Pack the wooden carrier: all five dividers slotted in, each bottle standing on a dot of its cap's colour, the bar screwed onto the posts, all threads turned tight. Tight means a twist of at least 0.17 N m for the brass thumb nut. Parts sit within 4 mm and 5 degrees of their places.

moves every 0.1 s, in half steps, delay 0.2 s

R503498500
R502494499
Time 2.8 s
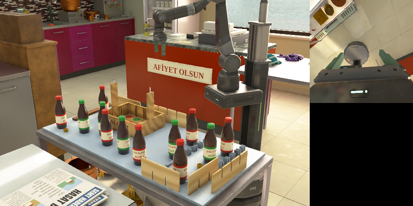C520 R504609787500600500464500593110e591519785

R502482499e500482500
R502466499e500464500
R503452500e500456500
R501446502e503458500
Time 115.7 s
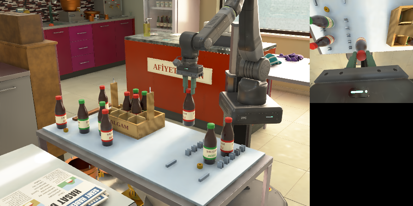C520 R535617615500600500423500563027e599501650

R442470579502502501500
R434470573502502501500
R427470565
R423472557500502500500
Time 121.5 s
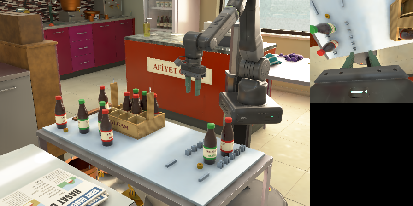C520 R541617607500600501434499575043e601501647

R577502425498506499500
R577502425498506499500
R575506429498506499500
R561524441500506500500
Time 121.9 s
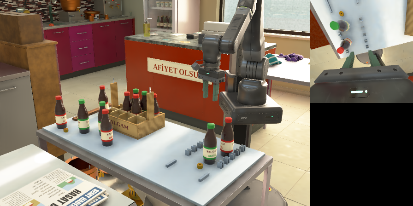C520 R558618591500600501438499578043e607501643

R545540456
R527546473498502499500
R514540488
R504522498
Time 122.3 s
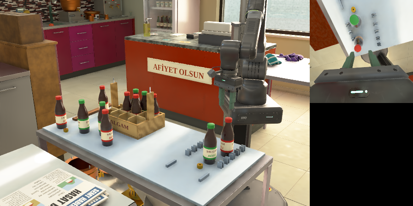C520 R572623578500600501441499581043e610503635

hold
hold
hold
R502500501
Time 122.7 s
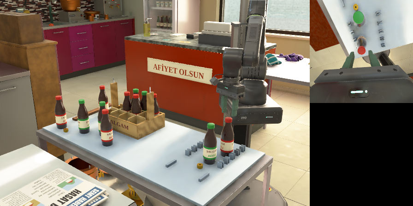C520 R573629576500600500441500581043e609505631

hold
R502510501
R502520501
R502528501
R500532503499500502500
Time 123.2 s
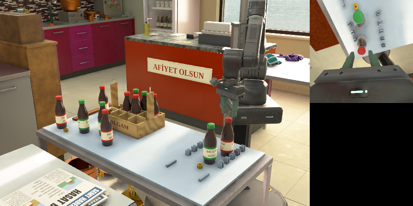C520 R573630576500600500441500581043e609505630

R500530503
R502524501
R500512500
hold
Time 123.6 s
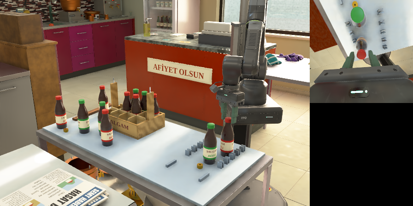C520 R573637576500600500441500581043e608507625

hold
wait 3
R502500504
hold
R500498503
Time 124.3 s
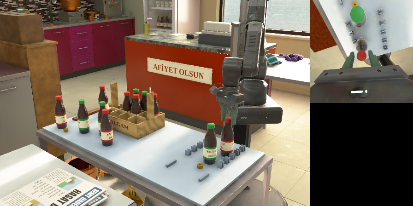C520 R573638576500600500441500581043e607508624

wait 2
R502500501500500500460
R502500501500500500460
R502498501500500500460
hold
R500498503500500500460
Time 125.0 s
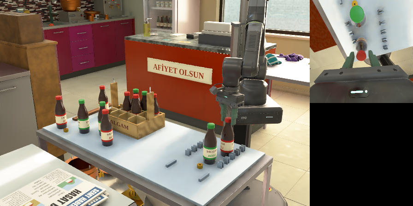C520 R573638576500600500441500581043e607508624

R500500503500500500490
R500496503500500500490
R502482501500500500490
R500460503
R494432508500502500500
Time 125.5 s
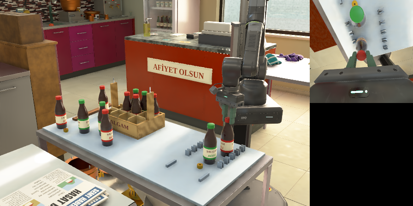C520 R573638576500600500441500581028e607508624

R485412514500506500500
R464412528500514500500
R445422541499520502500
R432434552499524502500
